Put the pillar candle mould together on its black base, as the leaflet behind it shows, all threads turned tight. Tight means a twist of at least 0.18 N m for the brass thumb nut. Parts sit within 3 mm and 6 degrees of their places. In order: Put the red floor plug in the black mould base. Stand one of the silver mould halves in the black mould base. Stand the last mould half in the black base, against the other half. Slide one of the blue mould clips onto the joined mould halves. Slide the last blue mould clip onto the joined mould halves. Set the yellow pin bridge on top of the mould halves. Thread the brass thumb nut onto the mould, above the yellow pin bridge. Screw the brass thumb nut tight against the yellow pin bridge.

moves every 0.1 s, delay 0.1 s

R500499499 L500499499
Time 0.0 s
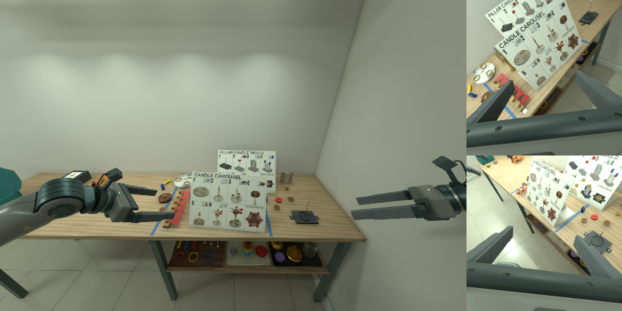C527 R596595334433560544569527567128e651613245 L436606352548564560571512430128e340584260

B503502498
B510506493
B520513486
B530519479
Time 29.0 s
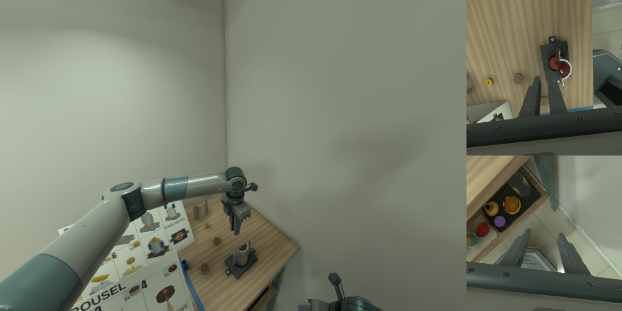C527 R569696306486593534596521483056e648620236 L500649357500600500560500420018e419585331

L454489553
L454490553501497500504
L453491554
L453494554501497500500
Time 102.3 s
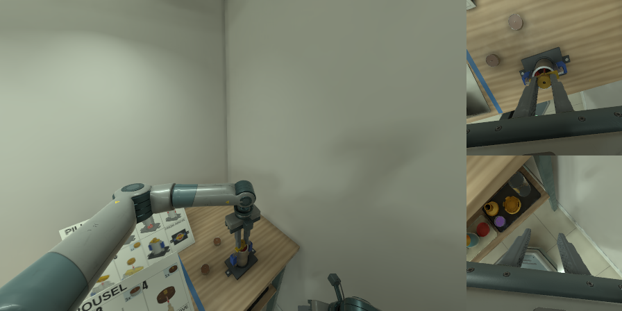C527 R569698306486593534596521483056e648621236 L509658347500600500595500530026e426586333

L500499500500571500500
L500499500500571500500
L500499500501571500500
L500499500500571500500
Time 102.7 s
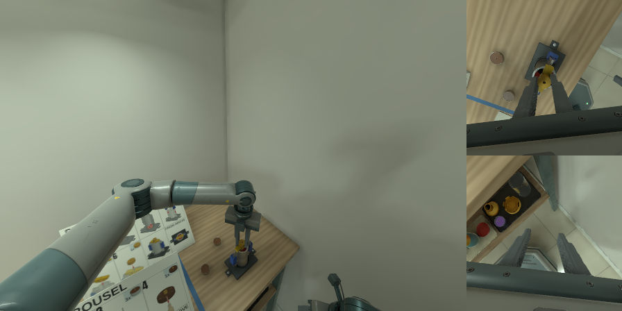C527 R569698306486593534596521483056e648621236 L509658347500600500591500458026e426583333

L500499500500571500500e501488502
L500499500500571500500
L500499500500571500500
L500499500500571500500
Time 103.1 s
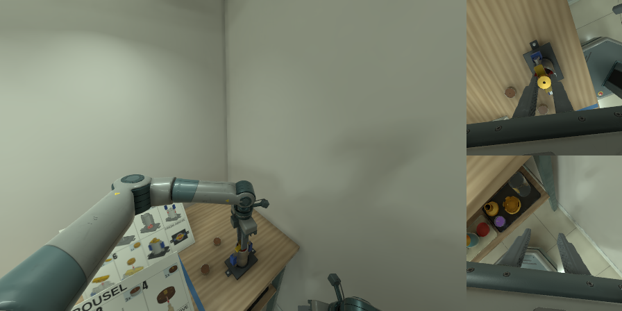C527 R569698306486593534596521483056e648621236 L509659347500600500519500402026e426579334

L500499500500571500500
L500499500500571500500
L500499500500571500500
L500499500500571500500
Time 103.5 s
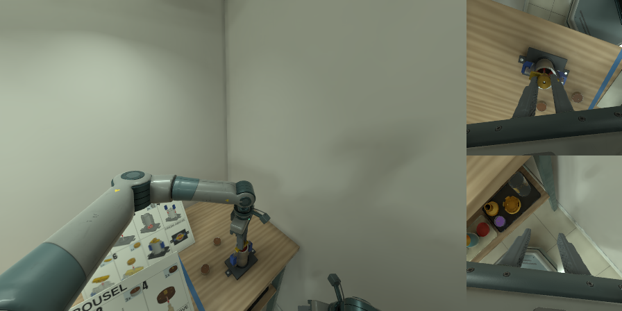C527 R569698306486593534596521483056e648621236 L509659347500600500439500421026e426576334

L500500500500571500500e503489502
L500500500500571500500
L500500500501571500500
L500500500501571500500
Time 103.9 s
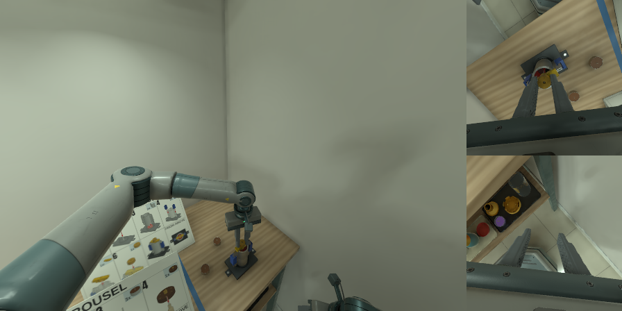C527 R569697306486593534596521483056e648621236 L509658347500600500401500483026e427573335

L500500500501571500500
L500500500501571500500
L500500500501567500500
L500500500501560500500
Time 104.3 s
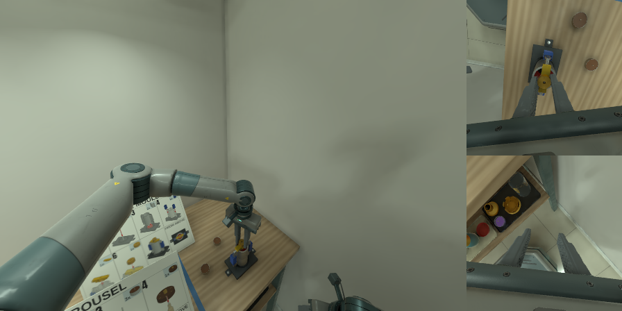C527 R569697306486593534596521483056e648621236 L509658347500600500429500570026e427570335

L500500500501545500500
L500500500501526500500
hold
hold
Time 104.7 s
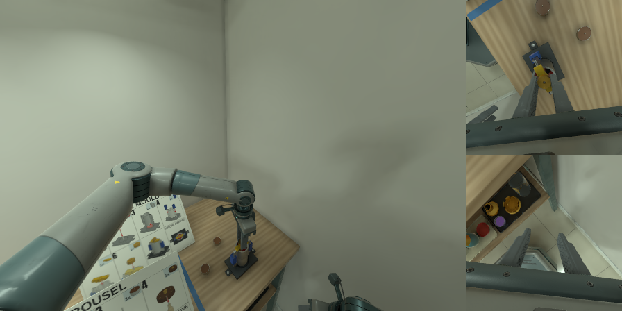C527 R569697306486593534596521483056e648621236 L509658347500600500470500595026e427570335

hold
L499499499500500500500
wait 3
L499499499500500500515
hold
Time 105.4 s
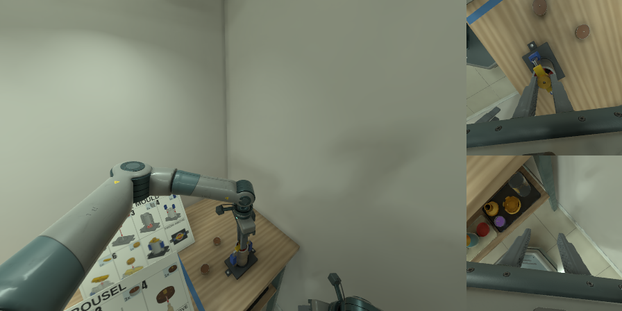C527 R569697306486593534596521483056e648621236 L509658347500600500471500596026e427569335

hold
hold
L499499499500499500500
L500499499501488500500
L500500500501472500500
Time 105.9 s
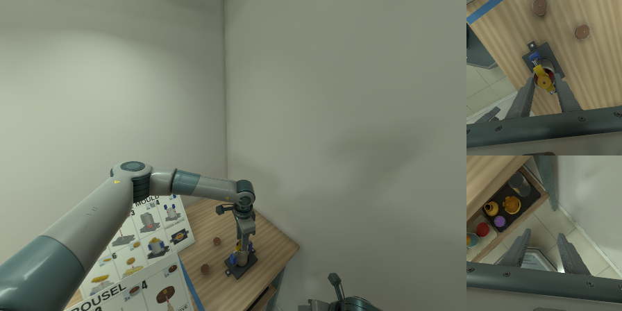C527 R569697305486593534596521483056e648621236 L509658347500600500470500595041e427569335

L500500500500453499500
L499500500500440499500
L499499499500433499500
L499499499500431500500
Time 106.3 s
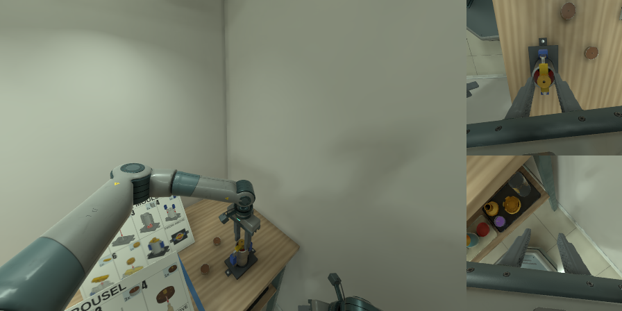C527 R569697305486593534596521483056e648621236 L509658347500600500423500564041e427571335

L499499499500431500500
L499499499500431500500
L499499499500430499500e499506499
L499499499500430499500
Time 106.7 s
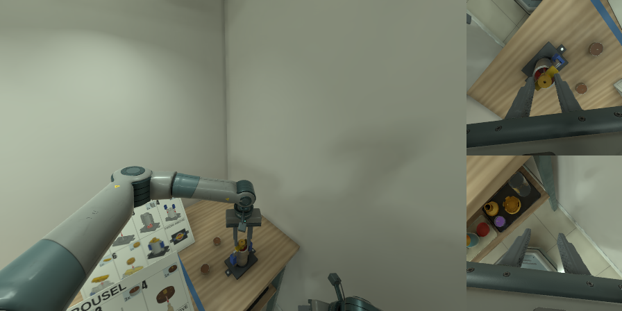C527 R569697306486593534596521483056e648621236 L509658347500600501403500476041e426574335

L499499499500430499500
L499500499500431500500
L499499499500430500500
L499499499500430499500e499508499
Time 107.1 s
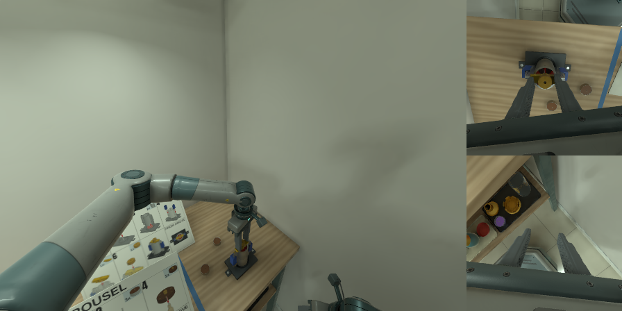C527 R569697305486593534596521483056e648621236 L509659347500600500454500411041e426577334

L499499499500430499500
L498499499500431499500
L499499499500431500500
L499499499500430500500
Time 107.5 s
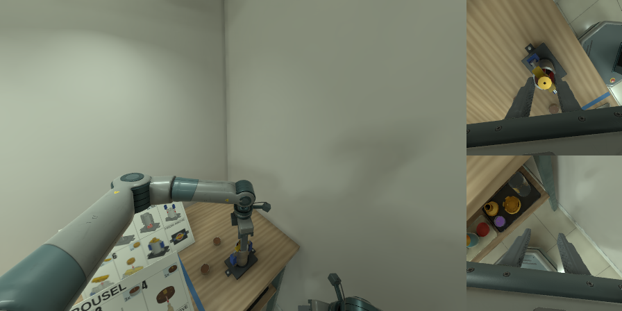C527 R569697305486593534596521483056e648621236 L509658347500600500526500403041e426579334

L499500499500430500500
L499499499500430499500e501507499
L499499499500431499500
L499499499500431499500
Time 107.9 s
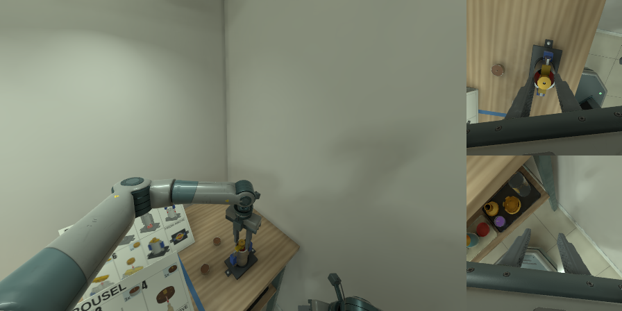C527 R569697305486593534596521483056e648621236 L509658347500600500594500465041e425582333

L499499499500430500500
L499499499500430500500
L499499499500436500500
L499500499500444500500
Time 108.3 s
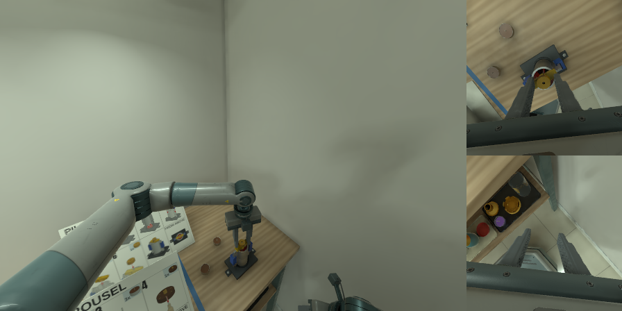C527 R569697306486593534596521483056e648621236 L509658347501600500589499545041e425587332

L499499499500462500500
L499499499500480500460
L499499499
hold
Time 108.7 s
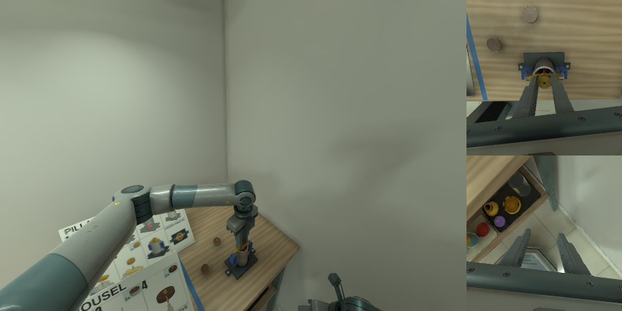C527 R569697306486593534596521483056e648621236 L509658347500600500569500572026e425588332

hold
L500499500500501500500
L500499500500514500500
L500499500500530500500
L500499500500549500500
L500499500501561500500
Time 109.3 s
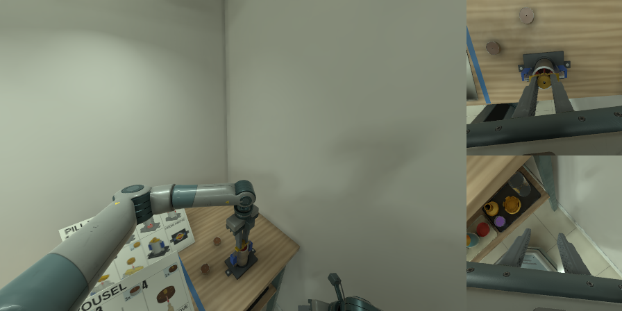C527 R569697306486593534596521483056e648621236 L509658347500600500578500563026e426588332

L500499500501568500500
L500499500501570500500
L500499500501571500500
L500499500501571500500
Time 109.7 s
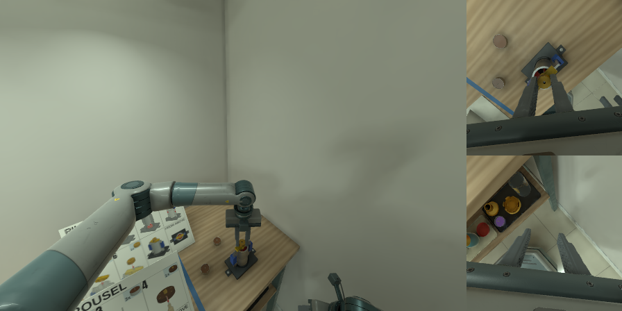C527 R569697306486593534596521483056e648621236 L509658347500600500600500492026e425584333

L500499500501571500500
L500499500501571500500e503486503
L500499500501571500500
L500499500501571500500
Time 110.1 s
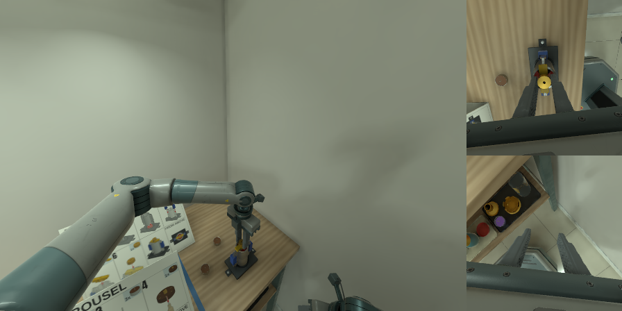C527 R569697306486593534596521483056e648621236 L509658347500600500560500420026e426581334

L500499500501571500500
L500499500501571500500
L500499500501571500500
L500499500501571500500
